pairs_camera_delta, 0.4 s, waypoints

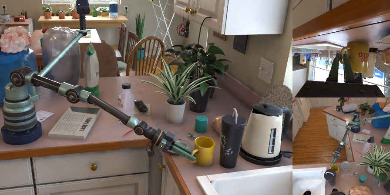R 183 233 1249, 87 47 -11, 32 -40 86, 11. Camera 743, 2 -92 -38

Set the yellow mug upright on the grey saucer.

position x=+1 y=-23 z=-9 rotation rx=+0.0 ry=+0.1 rz=+0.0 grip=-11
